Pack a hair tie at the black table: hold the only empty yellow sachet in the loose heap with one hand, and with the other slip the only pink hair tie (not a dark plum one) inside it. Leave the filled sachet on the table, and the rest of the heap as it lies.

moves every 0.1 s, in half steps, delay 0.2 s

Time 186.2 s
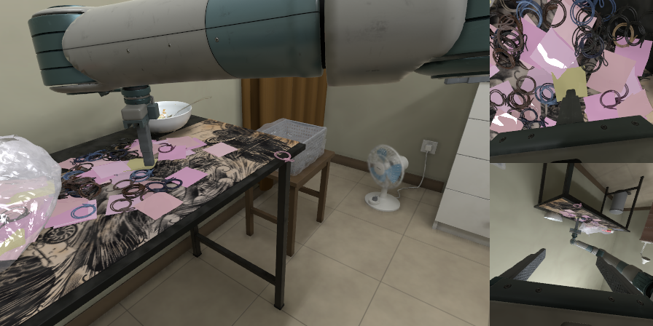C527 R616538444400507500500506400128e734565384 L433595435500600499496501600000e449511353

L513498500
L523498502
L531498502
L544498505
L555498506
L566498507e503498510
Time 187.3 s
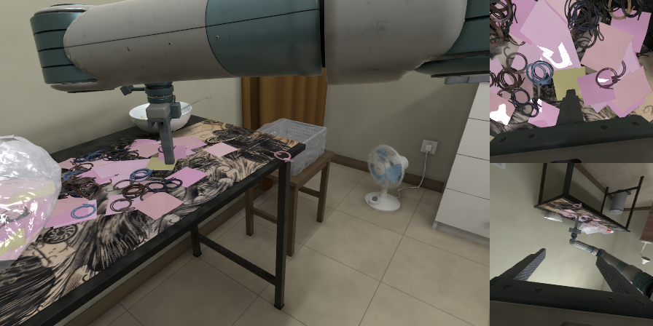C527 R616538444400507500500506400128e734565384 L449595437499600500496500600000e449511353

L585500501
L587500497
L586500490
L585500483
L583500477
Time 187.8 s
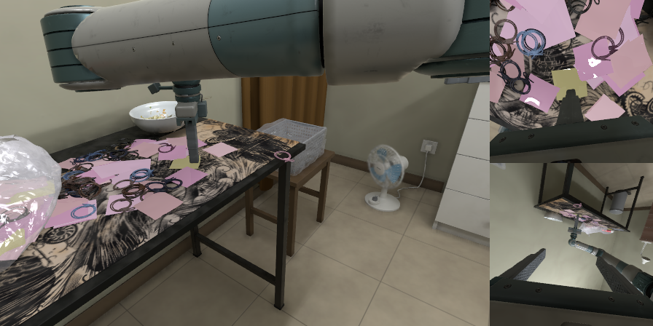C527 R616538444400507500500506400128e734565384 L465595438499600500496500600000e450512356

L582500472
L582500472
L581500475e506502513
L579500482499502498500e508502519
L573500487499508498500e512502526
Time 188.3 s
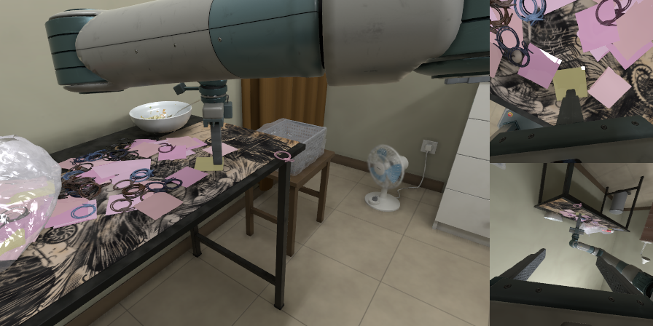C527 R616538444400507500500506400128e734565384 L482595435499600500496500600000e451513357

L557500493499518498500
L542500493500528500500
L525500495500538500500
L515500495500544500500
L507500496499548498500
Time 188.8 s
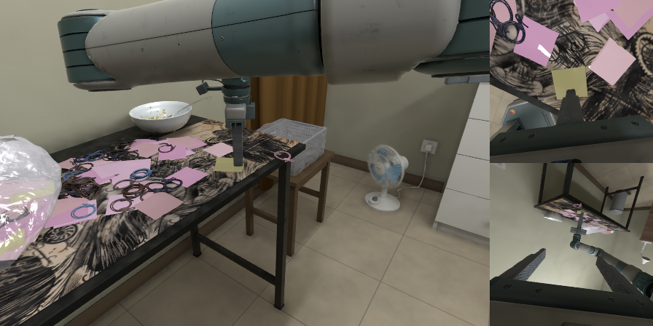C527 R616538445400507500500506400128e734565384 L495595433499600500504500600000e452513361

L506500498499550498500
L506500498499552498500
L506500498500552500500
L506500498502552499500
L505500496502550499500
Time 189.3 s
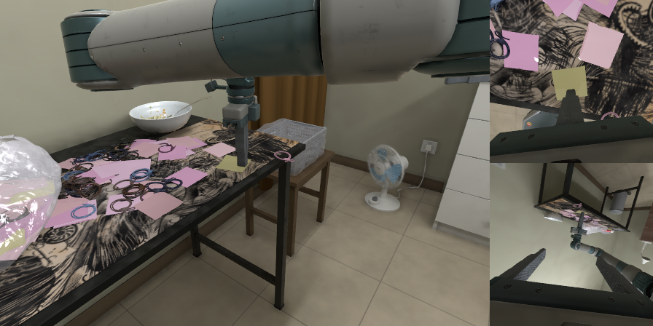C527 R616538444400507500500506400128e734565384 L497595432500600499536501593000e453513362

L505500496500550500500
L505500496500550500500
L506500498500550500500e501496504
L504500499500552500500
L503500497500552500500
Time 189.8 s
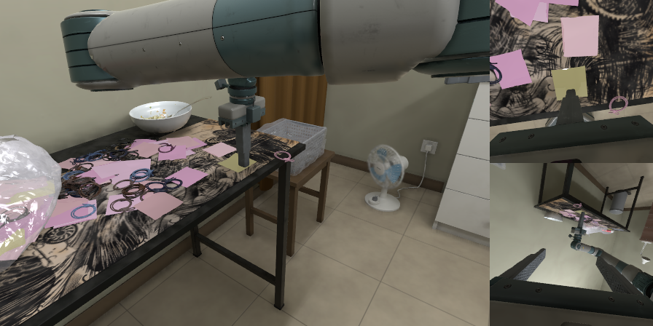C527 R616538444400507500500506400128e734565384 L499595432500600500566500575000e453513362

L505500496500552500500
L505500496499550498500
L505500496499550498500
L506500498500550500500
L506500498500550500500
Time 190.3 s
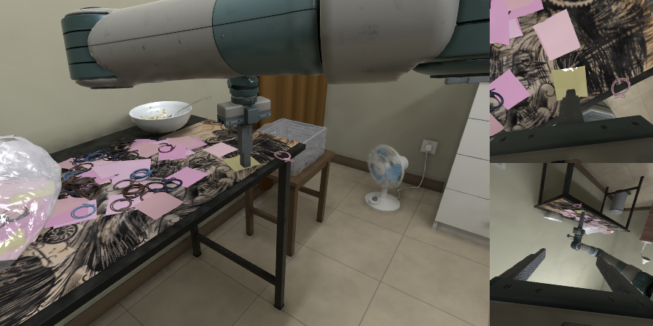C527 R616538445400507500500506400128e734565384 L499595431500600500588500548000e453512362

L506500498500550500500
L503500497500550500500e502494506
L505500496500552500500
R499500498500500500497 L505500496500552500500
R493504495504500499500 L506500498500552500500
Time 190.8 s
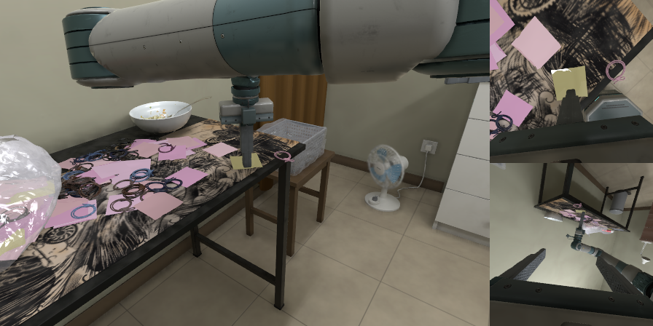C527 R616538445400507500500506400128e734565384 L500595431500600500599500515000e453512362

R486506493507500496500 L506500498500548500500
R486506493 L504500499500534500500
hold
hold
hold
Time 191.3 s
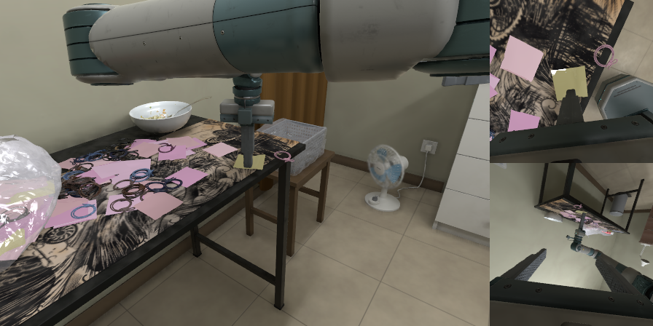C527 R614539444400508501500509400125e734565385 L501595431499600500598501482000e453511363

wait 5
R500496497
hold
hold
hold
R479510491509498495493 L502500499499516498500
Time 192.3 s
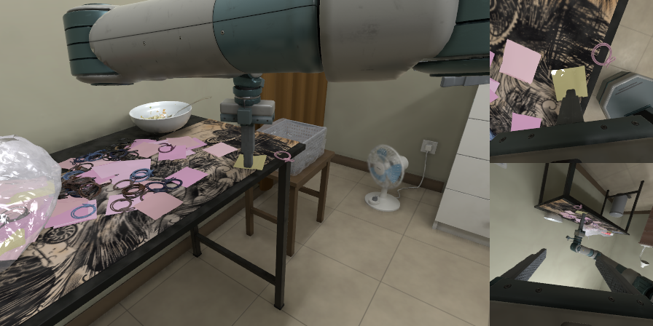C527 R614539444400509500500509400125e734565385 L501595431499600500598501479000e453511363

R459524485519498492485 L503500497499532498500
R436534478528496487500 L505500496500544500500
R425540477531496484491 L505500496500548500500
R420542474534496481500 L505500496500550500500
R418544475534496481492 L506500498500550500500
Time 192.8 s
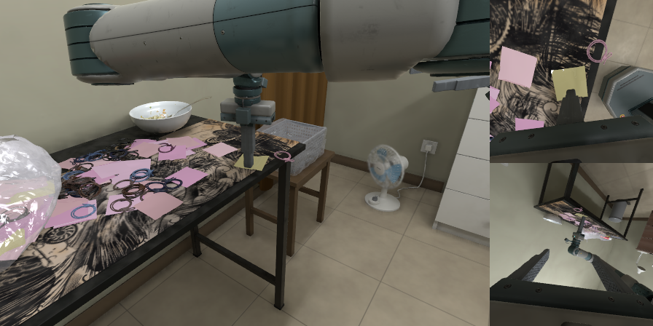C527 R608542442401512500502517401110e731566387 L502595431500600500594500466000e453511363

R418544475537496482500 L506500498500550500500
R418544475537496482491 L506500498500550500500e502496506
R418544475537496482500 L506500498500550500500
R417544474535496483492 L505500496500550500500
R418544475534496481500 L505500496500550500500
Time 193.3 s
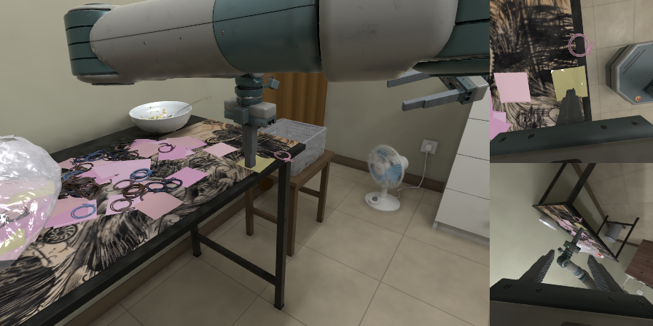C527 R592551437403524502508540409084e723568393 L503595430500600500577500436000e453511363

R418544475534496481491 L505500496500550500500
R418542475537498482500 L505500496500550500500
R418542475537498482492 L505500496500550500500
R420542477535496483500 L505500496498550501500
R420542477534496481491 L502500496498552501500
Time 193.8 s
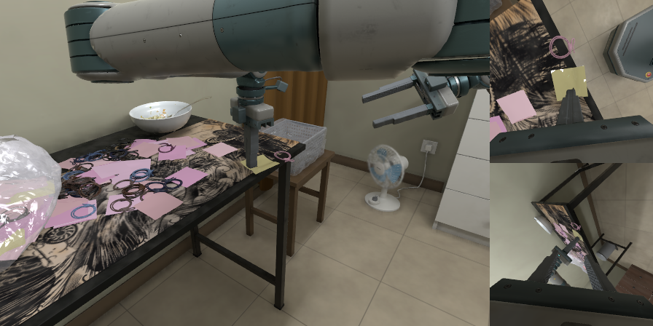C527 R575561432407535506517559421067e709572399 L504595430500600500550500414000e453510363

R421542478534496481500 L500500497498552501500e501496504
R420542477536496480492 L500500497499550498500
R420542477537496482500 L500500497499550498500
R420542477537496482491 L500500497500550500500
R420542477535498483500 L500500497500550500500
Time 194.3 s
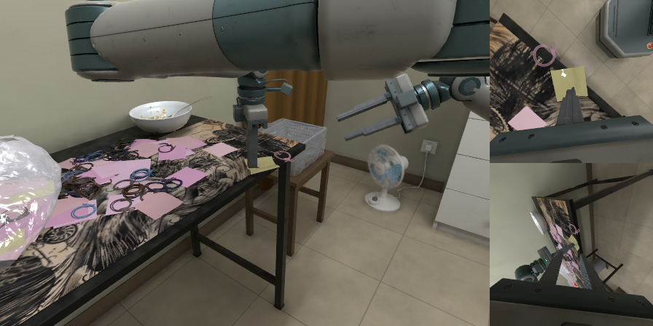C527 R558570428411544514528574439042e692577401 L504595430500600500517500401000e454510364

R420542477535498483492e409514499 L500500497500550500500
R420540477535496483500 L500500497498550501500
R421540478534496481493 L500500497498550501500
R424538478533496483500 L502500499500548500500e502494506
R431534480531498484497 L500500497500546500500
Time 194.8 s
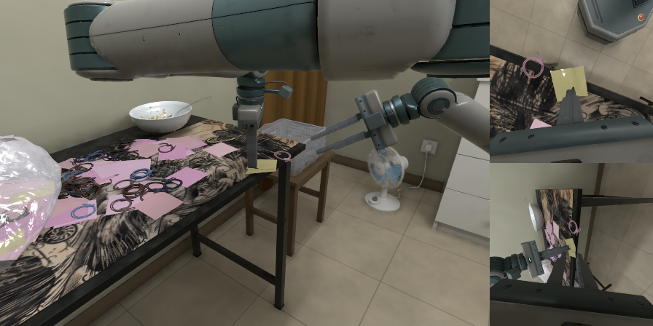C527 R541579424417550524539583460025e674581401 L504595430500600500482500402000e453510364

R446526483525498486500 L500500497500536500500
R463518487518498490500 L500500497500528500500
R479510491
hold
hold
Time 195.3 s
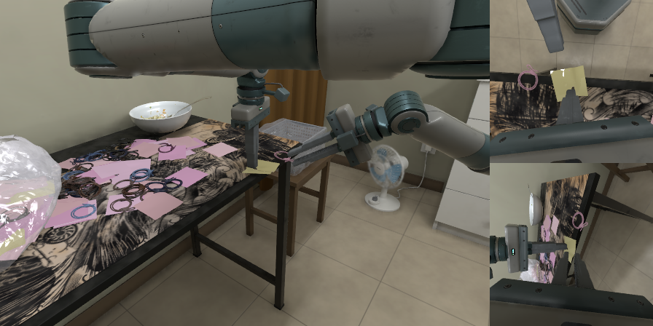C527 R528586420422553532548585477015e659582399 L504595430500600500455500411000e454509364

hold
R502498499501500502500
hold
hold
hold
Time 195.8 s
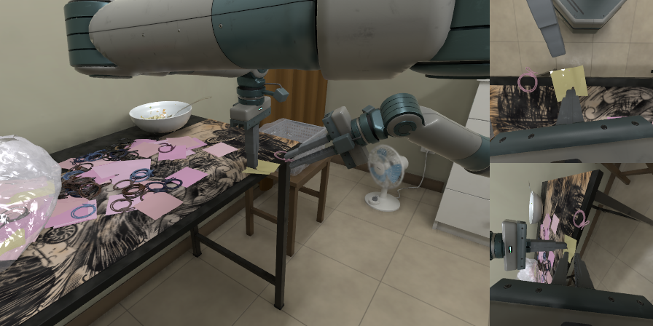C527 R527587420422553533549585479015e658582399 L504595430500600500452500412000e454508364

R494506502500502500500
R485516505500504500500
R470532508500506500500e471508485
R461542510500508500500e462510480
R458540512500508500500e460508481
R462532511500506500500e463504484
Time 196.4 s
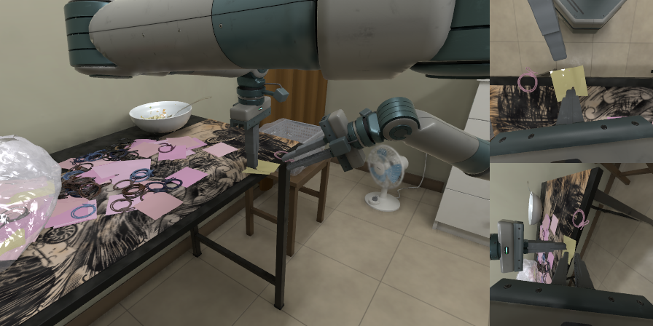C527 R524589420423553534549585479015e656583397 L504595430500600500452500412000e454508364

R474518509
R482508507
hold
hold
R499498498
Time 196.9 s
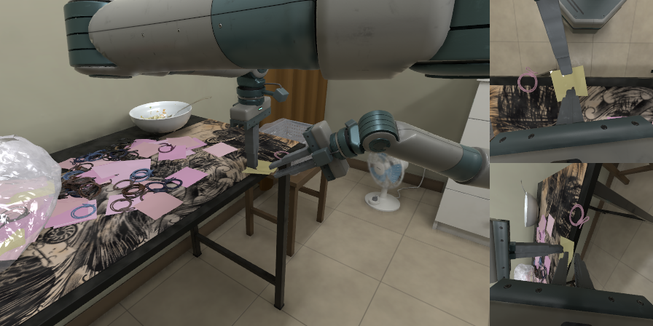C527 R517595423424553537548585477015e650584394 L504595430500600500452500412000e454508364

hold
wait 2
R502492499
R502488499
R502482499
R502482499
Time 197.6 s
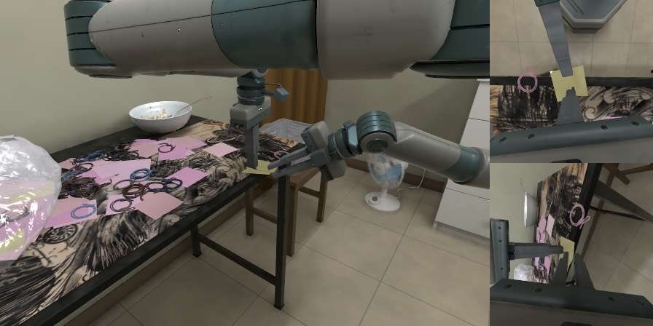C527 R517595423424553537548585477015e649584394 L504595430500600500452500412000e454508364

R502482499
R500482500
R500482500
R500484500
hold
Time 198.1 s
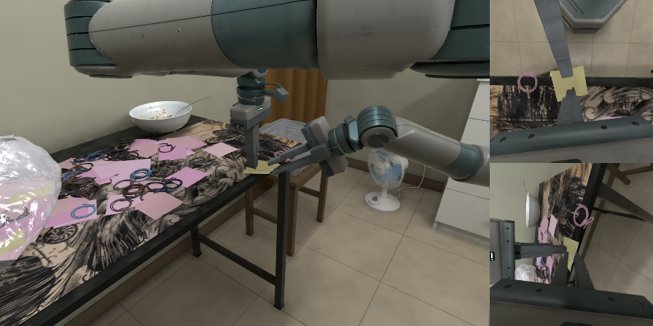C527 R517592423424553537548585477015e648583395 L504595430500600500452500412000e454508364

hold
hold
hold
R498498501
R496500501
R496500501
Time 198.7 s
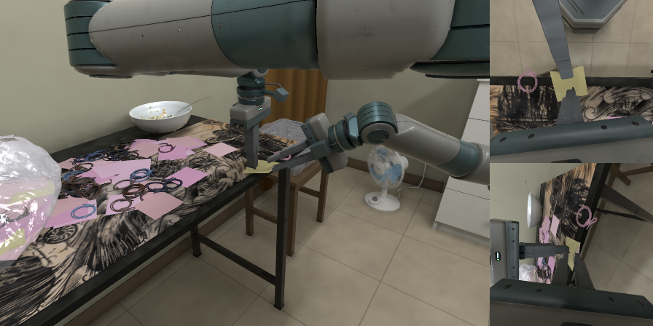C527 R516591423424553537548585477015e648583396 L504595430500600500452500412000e454508364

R496502501
hold
hold
hold
R503496497
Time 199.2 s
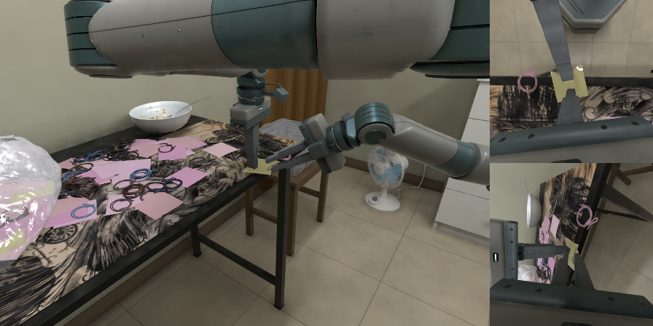C527 R515591424424553537548585477015e647583395 L504595430500600500452500412000e454508364

R507496496
R509498495
R509502495
hold
hold
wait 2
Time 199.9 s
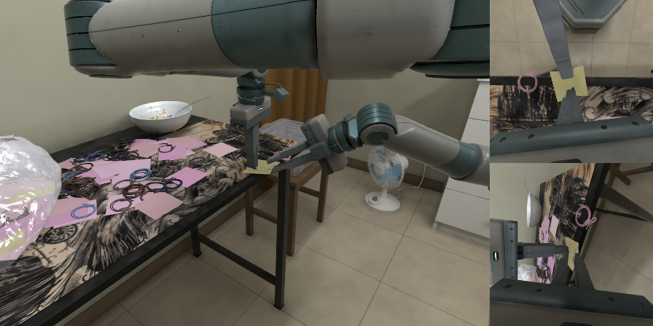C527 R516591423424553537548585477015e648583395 L504595430500600500452500412000e454508364

R504504499501500504500e507502499
R504508499504500507500e515510493
R506514498505500512500e521520482
R505516496507500515500e525526474
R505516496509500516500e525526468
R503512497509500516500e524524469
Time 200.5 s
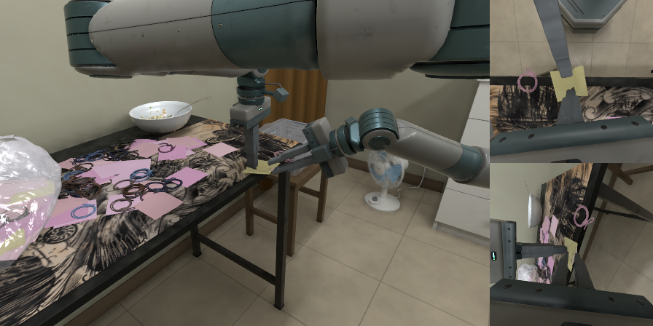C527 R517593423422550538545586478015e650585394 L504595430500600500452500412000e454508364

R500508500507500515500e516520473
R496502501506500513500e507516478
R491498502505500509500
R490496503
R493496504
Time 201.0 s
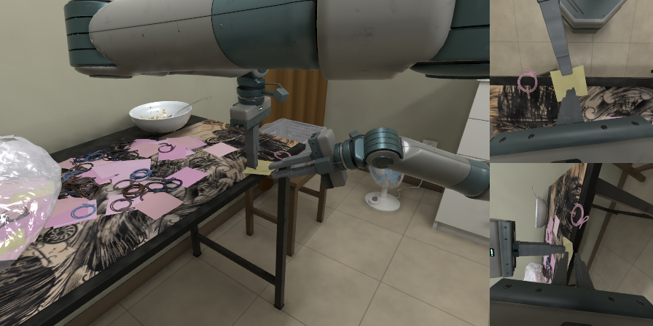C527 R517595423418540540536592482015e654589388 L504595430500600500452500412000e454508364

hold
hold
hold
R506498495491504505500
R512496492482510510500
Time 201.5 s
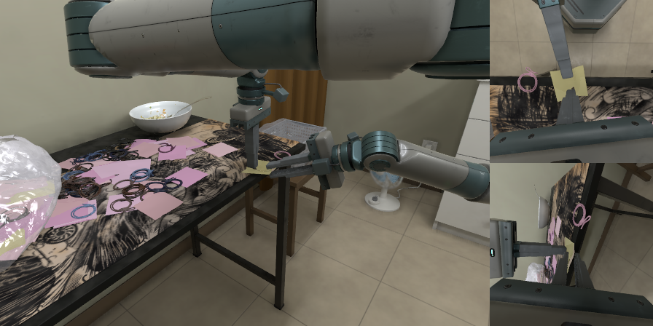C527 R515595424417538541534593483015e653590387 L504595430500600500452500412000e454509364

R513490491473512515500e501518470
R510486494472514516500e496514474
R506484498478510511500e494508484
R502486499
R498490501
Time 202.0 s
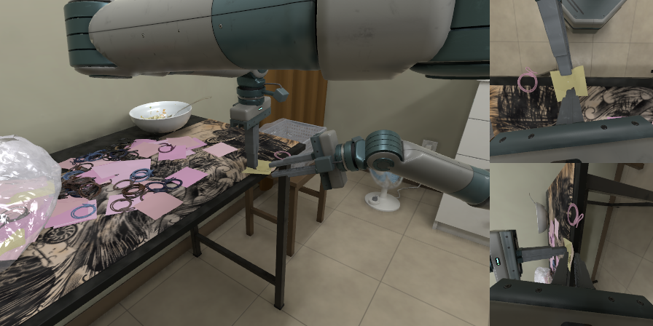C527 R517594423417537541526591469015e654592383 L504595430500600500452500412000e454509364

R495494504
R493496504
R493496504
R496498501
hold
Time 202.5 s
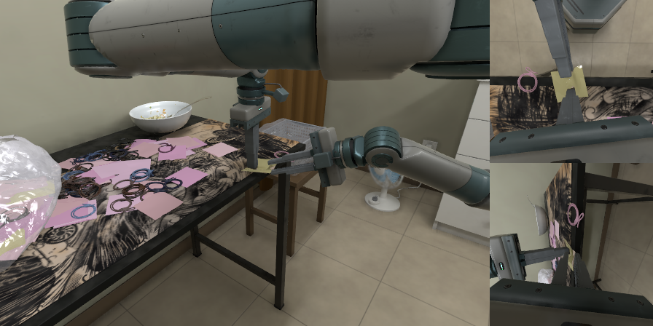C527 R516593423417538541524591465015e652593382 L504595430500600500452500412000e454509364

hold
R506498498
R510498494503500500500
R518500490512496495500
R521502487521492490500
R527504485525488486500
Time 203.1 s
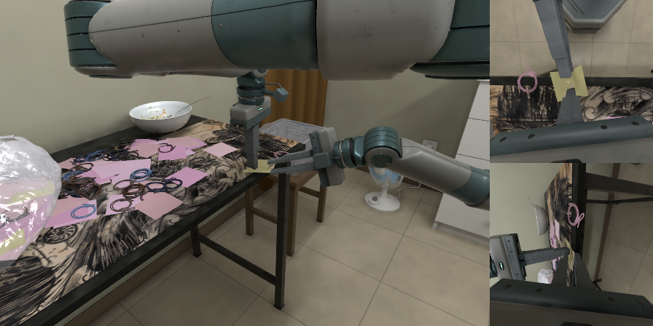C527 R516593423417537541524591466015e652593382 L504595430500600500452500412000e454509364

R528506487527486485500e536486530
R522504489521490490500e529488525
Re517492517
hold
hold
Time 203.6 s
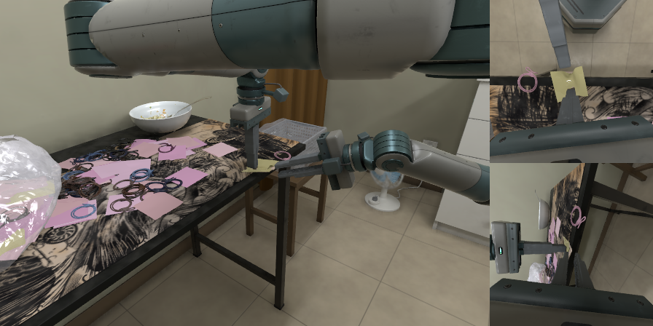C527 R521594421417538541533593482015e658591385 L504595430500600500452500412000e454508364

hold
L499492498
L500482497498500501511
L505464496
L513452494501498502540
L531454484501496502540
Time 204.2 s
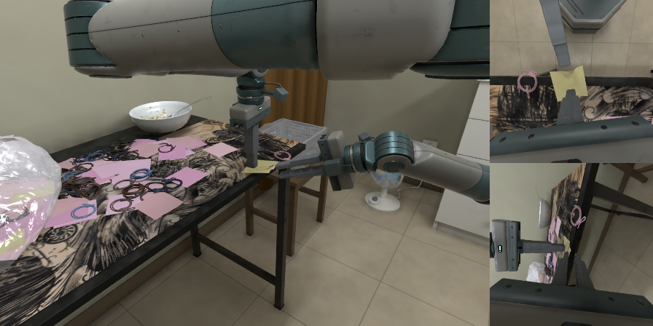C527 R521594421417537541533593483015e659591386 L504595430500600500452500412005e453508364

L549464477500492500540
L553476473500492500539
L549484477
L531492484500496500500
hold
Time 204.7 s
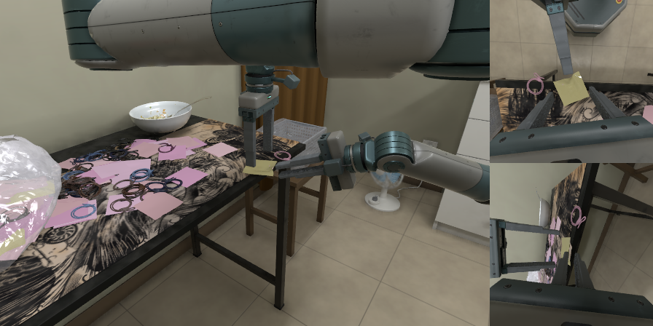C527 R521594421417537541533593483015e659591386 L510587427500600500454500411090e454506365

hold
hold
hold
L506502498500494500500
L509508498500484500495
L511518498500474500500
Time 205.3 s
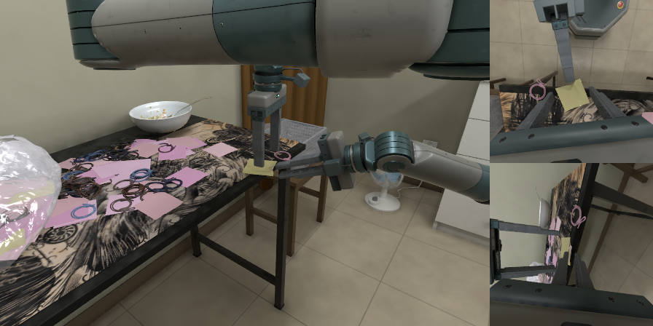C527 R521594421417537541533593483015e659591386 L514586425500600500456500410090e454506366

L514526498500466500500
L511532498500468500500e506510510
L510534497500476500500e505510509
L506530498500486500500e504514505
L504522499502492499488e503510503
